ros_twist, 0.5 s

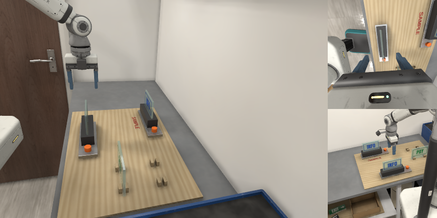R 414 209 246, 0 -1 -100, 99 16 0, 80. Base. Camera 584 -634 576, 16 88 -45, 99 -14 8

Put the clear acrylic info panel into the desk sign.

finished: true
